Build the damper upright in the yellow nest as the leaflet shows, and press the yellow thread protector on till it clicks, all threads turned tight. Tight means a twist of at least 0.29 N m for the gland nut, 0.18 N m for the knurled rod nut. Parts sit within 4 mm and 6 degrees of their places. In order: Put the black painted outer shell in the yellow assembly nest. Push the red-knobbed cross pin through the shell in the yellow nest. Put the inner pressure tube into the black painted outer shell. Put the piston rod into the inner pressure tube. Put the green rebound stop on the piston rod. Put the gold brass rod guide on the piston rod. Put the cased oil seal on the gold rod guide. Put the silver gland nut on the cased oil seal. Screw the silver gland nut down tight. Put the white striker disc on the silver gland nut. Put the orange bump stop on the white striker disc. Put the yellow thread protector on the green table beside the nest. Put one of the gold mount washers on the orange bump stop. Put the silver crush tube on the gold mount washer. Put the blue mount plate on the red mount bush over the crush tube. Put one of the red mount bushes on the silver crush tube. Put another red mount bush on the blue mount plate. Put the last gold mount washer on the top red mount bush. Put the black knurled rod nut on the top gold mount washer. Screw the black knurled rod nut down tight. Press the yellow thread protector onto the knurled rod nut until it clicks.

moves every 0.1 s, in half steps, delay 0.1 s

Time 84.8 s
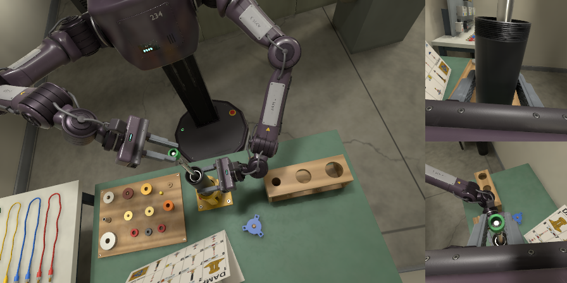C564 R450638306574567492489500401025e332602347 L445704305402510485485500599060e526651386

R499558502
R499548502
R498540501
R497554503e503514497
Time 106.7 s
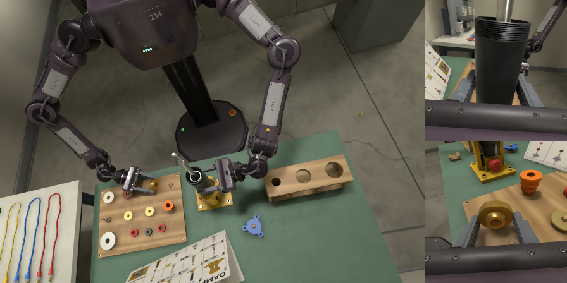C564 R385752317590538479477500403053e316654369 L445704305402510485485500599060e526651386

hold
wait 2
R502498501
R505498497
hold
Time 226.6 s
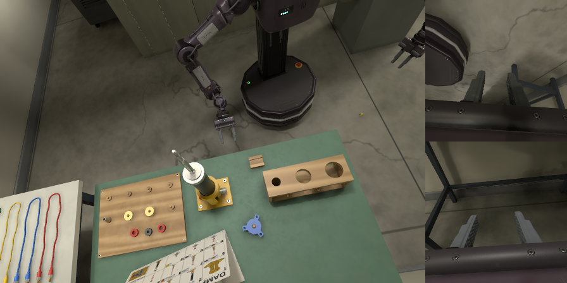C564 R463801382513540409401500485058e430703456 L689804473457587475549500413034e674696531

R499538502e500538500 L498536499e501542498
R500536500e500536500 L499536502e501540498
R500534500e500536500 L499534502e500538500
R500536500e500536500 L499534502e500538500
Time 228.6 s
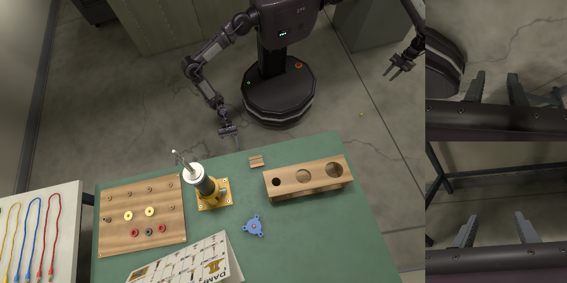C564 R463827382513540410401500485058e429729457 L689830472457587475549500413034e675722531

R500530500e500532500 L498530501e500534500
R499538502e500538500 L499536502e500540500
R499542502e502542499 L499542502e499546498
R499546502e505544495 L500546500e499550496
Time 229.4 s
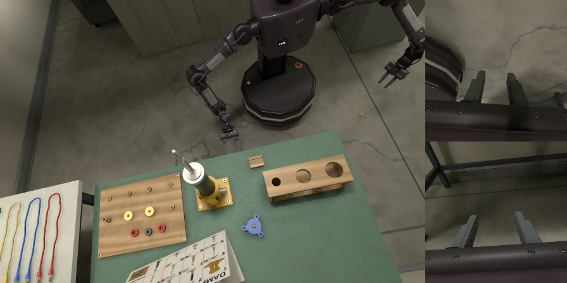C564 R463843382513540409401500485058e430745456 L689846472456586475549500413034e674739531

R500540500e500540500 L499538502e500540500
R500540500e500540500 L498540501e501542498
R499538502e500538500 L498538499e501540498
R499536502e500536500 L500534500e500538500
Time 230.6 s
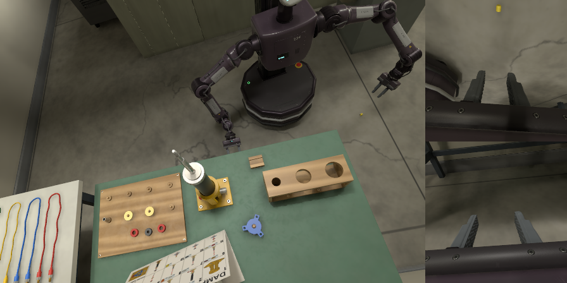C564 R463870382513540409401500485058e430771456 L689873472457587475549500413034e674764531

R500536500e500538500 L499536502e500538500
R499538502e500538500 L500536500e501538498
R499542502e501540498 L500538500e501542498
R500540500e500540500 L500538500e500542500
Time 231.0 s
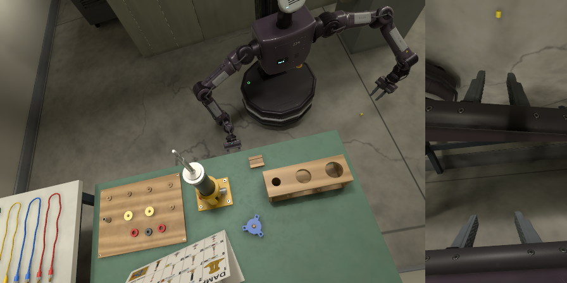C564 R463879382513540410401500485058e430780456 L689882472457587475549500413034e674773531

R500538500e500540500 L498540501e500542500
R498538501e500538500 L500536500e500540500
R500540500e500540500 L500538500e500542500
R500542500e500542500 L500542500e501544498
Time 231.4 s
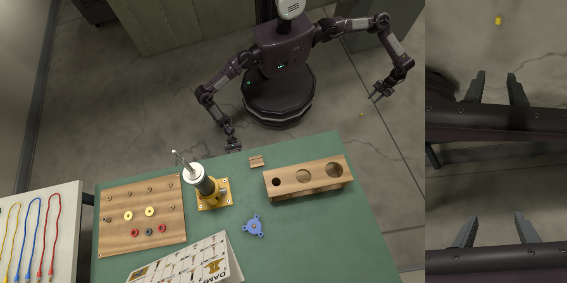C564 R462888382513540409401500485058e430789456 L689890472457587475549500413034e674782531

R500540500e500542500 L499542502e500544500
R500540500e500542500 L500540500e500542500
R500544500e500544500 L499542502e500544500
R500544500e500544500 L500542500e500546500
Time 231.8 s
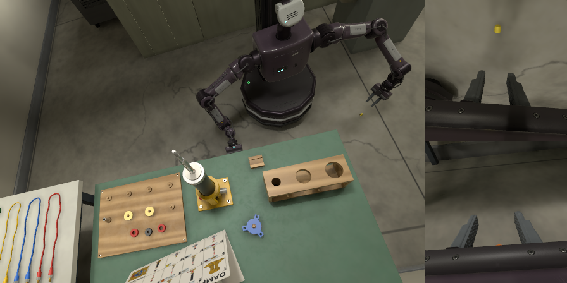C564 R463897382513540409401500485058e430798456 L689900472457587475549500413034e674791531

R500542500e500544500 L498542499e500546500
R498542501e500542500 L498542499e500544500
R499540502e499540502 L499538502e500542500
R500534500e498536501 L500532500e500536500
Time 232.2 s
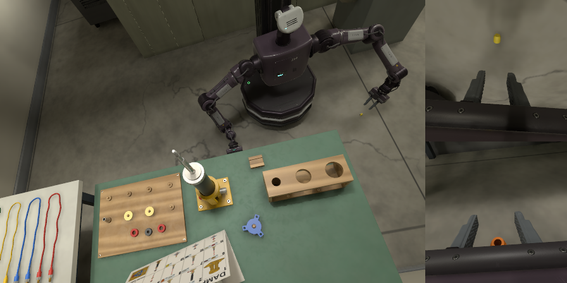C564 R462907382513540410401500485058e430808456 L688910472456587475549500413034e674801531

R500528500e495530503 L500526500e501528502
R500520500e495522503 L500518500e501522502
R500512500e498512501 L499512502e500514500
hold
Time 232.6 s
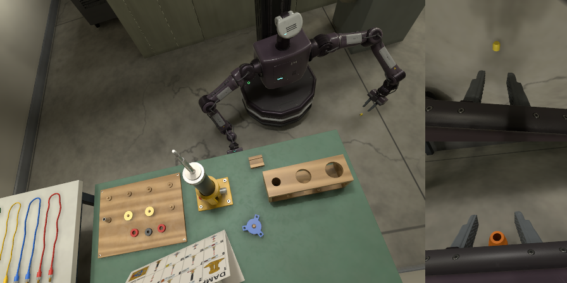C564 R463912382513540410401500485058e429814457 L689915472457587475549500413034e675807531

R500502500
hold
hold
hold
R502518501 L498518499503498497497
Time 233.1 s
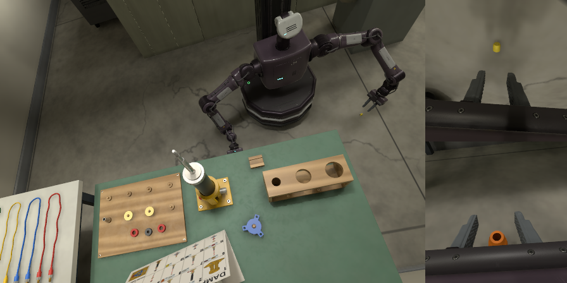C564 R463912382513540409401500485058e429815457 L689915473457587475549500413034e675808531

R502538501 L496536499504498495497
R504550501 L494546498504498493500
R502548501500500500500 L496546499505498491500
R502546501 L496544499504498493500
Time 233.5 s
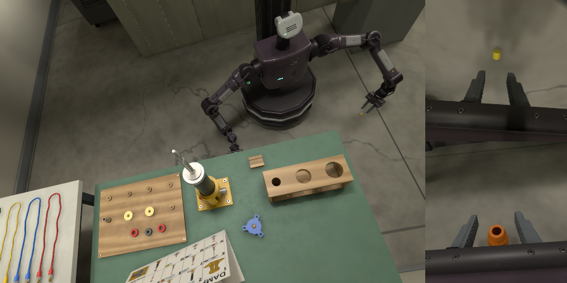C564 R463919382514540410401500485058e432821454 L688922472460588477550500414031e674812530

R502538501 L498538499504498493500
R502522501 L498520499
L500504500
hold
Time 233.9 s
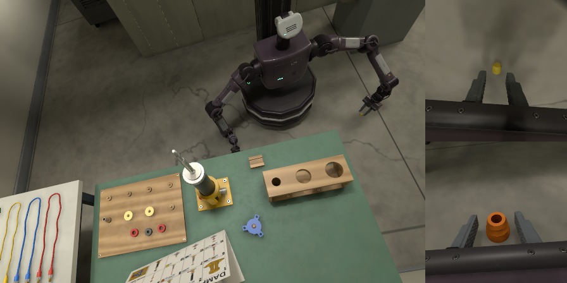C564 R463927382514540410401500485058e437828453 L687930472464591479551500414031e673817529

hold
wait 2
L502500501
hold
hold
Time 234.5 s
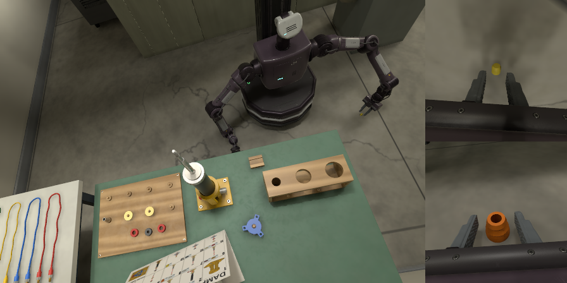C564 R463927382513541410401500485058e437828453 L687930472464591479551500414031e673817528

hold
R501512498504500501500 L500512500
R499524496508500502500 L500524500
R501524496506500500500 L500522500
R501520496504500499500 L500514500
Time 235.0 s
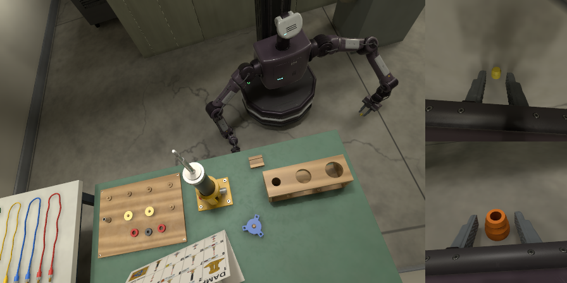C564 R463930382513543411401500485058e437828453 L687933472464591479551500414031e672820527

R501516498504500501500 L500508500
R500512500
L500498500
hold
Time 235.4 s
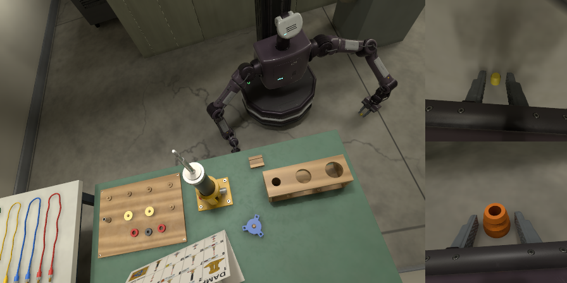C564 R463934381513546412401500485058e439830452 L688935472464591479551500414031e671822526

hold
R500500500500500500460 L500498500500500500469
R500500500500500500460
R500500500500500500460
R500498500500500500460
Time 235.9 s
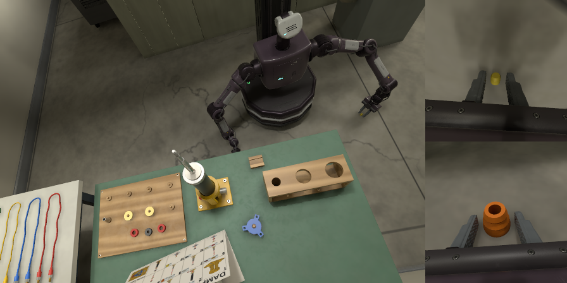C564 R464934381513546412401500485054e439830452 L688935472464591479551500414031e671822526

R500498500500500500460
R500498500500500500490
R500500500500500500490
R498500499498500499490
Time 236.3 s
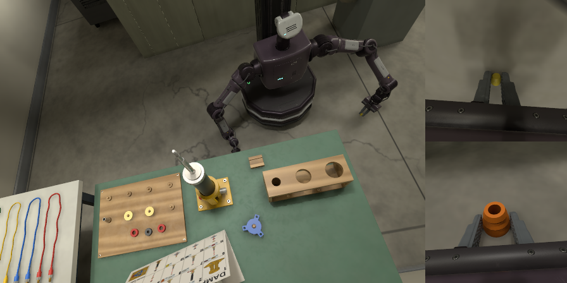C564 R464934381513546412401500485043e439830452 L688935472464591479551500414015e671822526

R500500500
hold
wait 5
R501500498
hold
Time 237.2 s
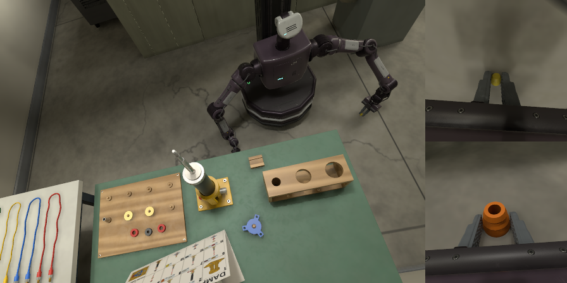C564 R463934381513545412401500485043e439830453 L688935472464591479551500414015e671822526

hold
hold
R500484500 L500484500
R500470500 L500468500
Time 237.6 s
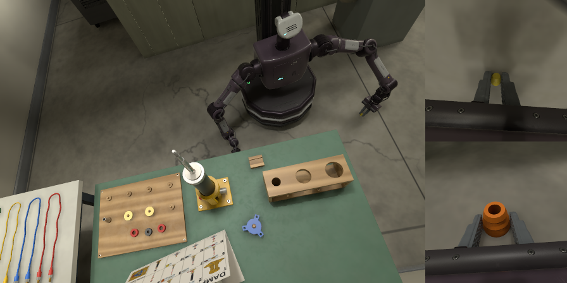C564 R464934381513545412401500485043e439830452 L687935472464591479551501414015e671822526

R500462500e482466497 L500462500
R500464500 L499464502
R500464500 L500464500
R500468500 L500468500
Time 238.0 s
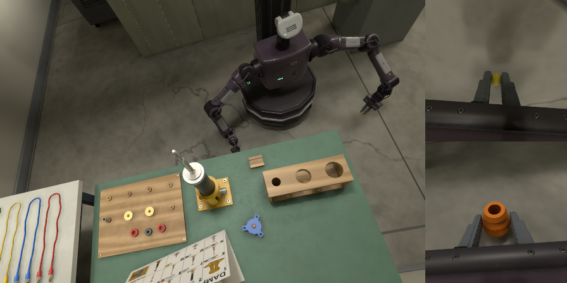C564 R464927381513545412401500485043e435824452 L688928472464591479551500414015e673816529

R501482498 L498482501
R500494500
L500498500
hold
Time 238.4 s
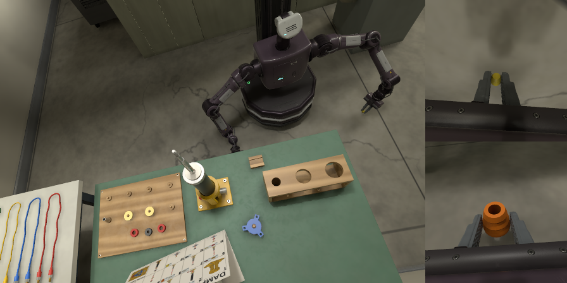C564 R464923381513545412401500485043e433821453 L687924472464591479551500414015e674812531

hold
R500496500 L500494500
R500490500e501488498 L500488500e500490500
R500480500e501480498 L500480500e500482500
R498474499e502474501 L500474500e498476499
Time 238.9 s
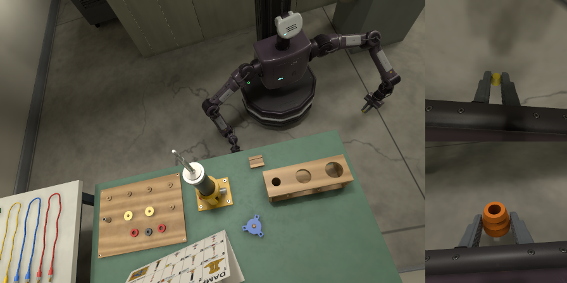C564 R464922381513545412401500485043e433820453 L687923472464591479551500414015e674811531

R498470499e502468501 L499468502e498470499
R500462500e502462499 L499462502e500462500
R502456501e498456499 L500456500e500458500
R500450500e493452502 L500448500e501452502
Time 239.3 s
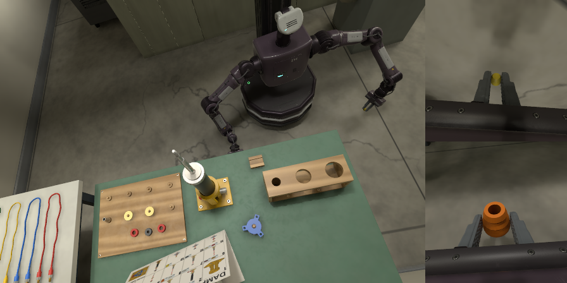C564 R464915381513545412401500485043e433813453 L687916472464591479551500414015e674804531

R500454500e495456503 L500454500e501456502
R499460502e498462501 L498460499e500464500
R500462500e499464502 L500462500e500466500
R500464500e500464500 L499464502e500466500
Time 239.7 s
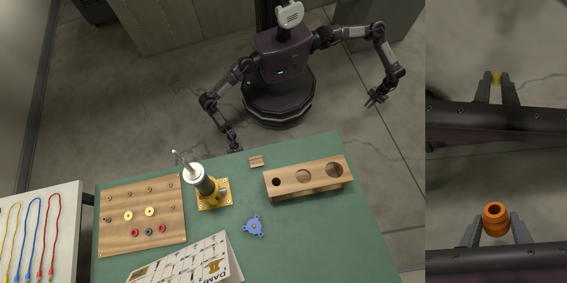C564 R464905381513545412401500485043e432803454 L687906472464591479551500414015e674794531

R500466500e501466498 L499466502e500468500
R500468500e502468499 L500468500e498470499
R500464500e500464500 L500462500e498466499
R500462500e500462500 L500460500e500464500
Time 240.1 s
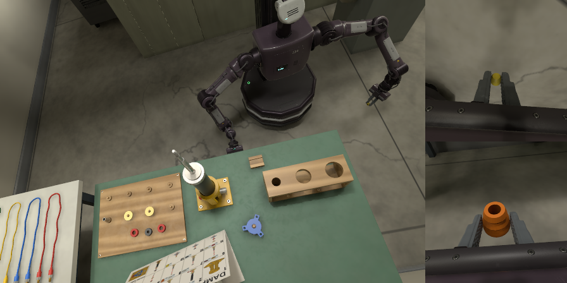C564 R464897381513545412401500485043e432796454 L688899472464591479551500414015e674787531

R500466500e500464500 L499464502e500466500
R500466500e500466500 L500466500e500468500
R500466500e500466500 L500466500e500470500
R499468502e502468501 L500466500e498470499
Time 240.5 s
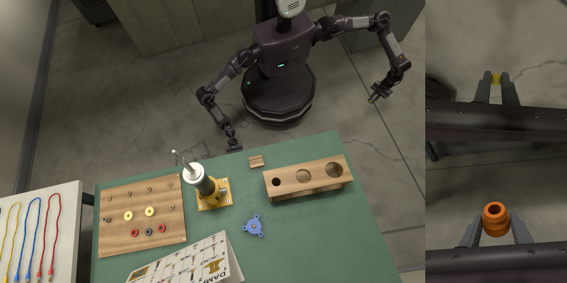C564 R464890381513545412401500485043e432788454 L688891472464591479551500414015e674779531

R500462500e500462500 L499462502e500464500
R500462500e500462500 L499462502e500464500
R499464502e500462500 L498462499e500466500
R499466502e502466501 L498466499e498468499
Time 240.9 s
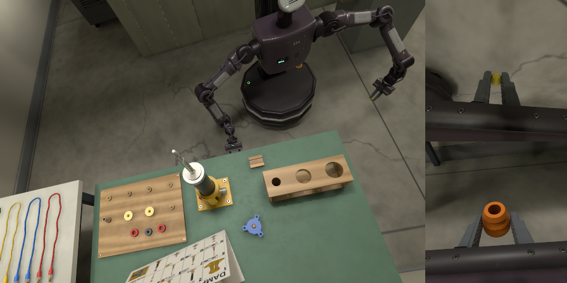C564 R464883381513545412401500485043e432780454 L688884472464591479551500414015e674771531

R500464500e502464501 L500464500e499466498
R500458500e500458500 L499458502e500460500
R500458500e500458500 L499458502e500460500
R500460500e501460498 L500460500e500464500
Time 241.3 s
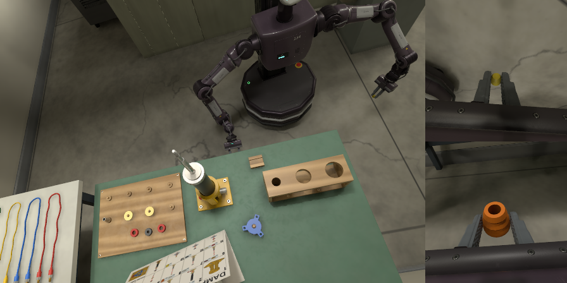C564 R464875381513545412401500485043e432772454 L688876472464591479551500414015e674763531

R500462500e500462500 L500460500e500464500
R500462500e500462500 L498462501e500464500
R498464501e500462500 L499462502e500464500
R500464500e500464500 L500464500e500466500
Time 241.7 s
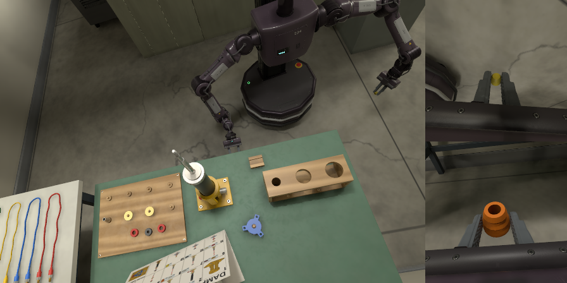C564 R464865381513545412401500485042e432763454 L688866472464591479551500414015e674754531

R500466500e500466500 L500466500e498470499
R500464500e500464500 L499464502e498468499
R499462502e500462500 L499460502e500464500
R499464502e500464500 L500462500e500466500
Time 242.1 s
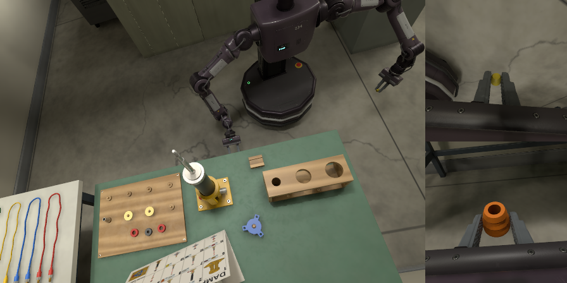C564 R464859381513545412401500485042e432756454 L688860472464591479551500414015e674747531

R500468500e502468499 L498468499e499470498
R500464500e502464499 L498464499e498466499
R499460502e500458500 L499458502e500462500
R498458501e499458502 L499458502e500460500
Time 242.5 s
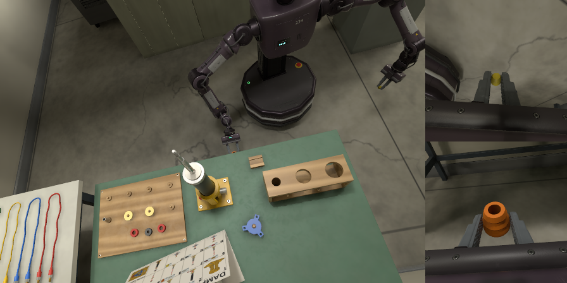C564 R464850381513545412401500485042e432748454 L688851472464591479551500414015e674739531

R500460500e500460500 L500458500e500462500
R500462500e500462500 L500460500e500464500
R500466500e502466499 L499466502e498468499
R499470502e505468497 L499470502e499472498
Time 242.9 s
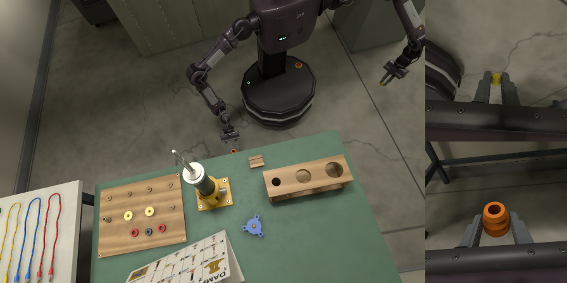C564 R464841381513545412401500485042e432739454 L688842472464591479551500414015e674730531

R499478502e507474496 L498476501e497480497
R498486501e504484499 L498484499e499488498
R500492500e500492500
hold
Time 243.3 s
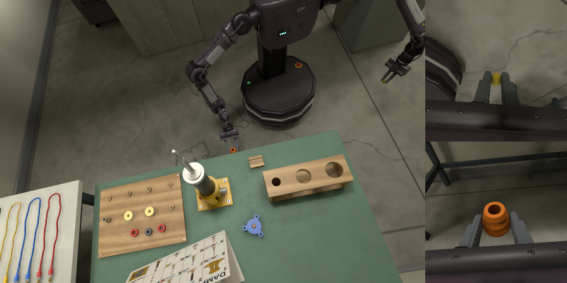C564 R463836381513545412401500485042e433734453 L688837472464591479551500414015e674725531

hold
hold
hold
L499496502
R500494500e500494500 L499492502e500494500
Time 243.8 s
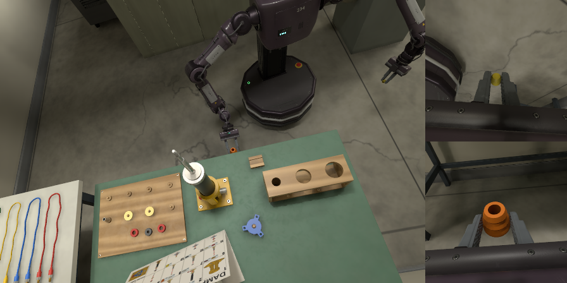C564 R464836381513545412401500485042e433734453 L688837472464591479551500414015e674725531

R499486502e500486500 L500486500e500488500
R498478501e500478500 L500478500e500482500
R498472499e500472500 L498472501e498476499
R500466500e502466501 L498466501e498468499
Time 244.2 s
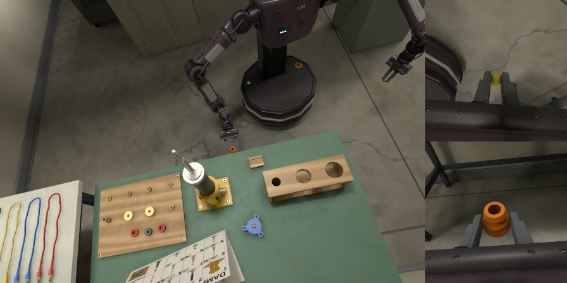C564 R464832381513545412401500485042e433731453 L688833472464591479551500414015e674722531

R499460502e501460498 L499460502e500462500
R499454502e496456501 L499452502e501456502
R500452500e495456505 L500452500e501456502
R498458499e498460501 L498458501e500462500
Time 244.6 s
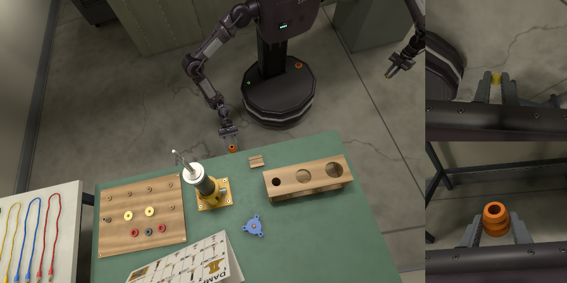C564 R464823381513545412401500485042e432723453 L688824472464591479551500414015e674714531

R499464502e500462500 L498462501e500466500
R499464502e500464500 L499462502e500466500
R499464502e500464500 L500462500e500466500
R500464500e500464500 L500464500e500468500
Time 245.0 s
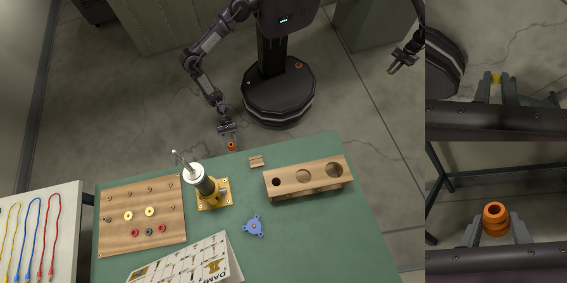C564 R464815381513545412401500485042e432714454 L688816472464591479551500414015e674705531

R500468500e502468499 L499468502e499470498
R500464500e502464501 L499464502e498466499
R499458502e500458500 L498458501e500462500
R499458502e500458500 L498458501e500462500
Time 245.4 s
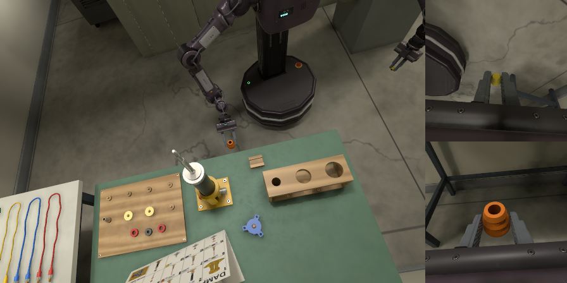C564 R464808381513545412401500485042e432707454 L688809472464591479551500414015e674697531

R500460500e500460500 L499460502e500464500
R499462502e500462500 L499462502e500464500
R498466501e502464499 L499464502e499466498
R498462501e502460499 L500460500e499464498
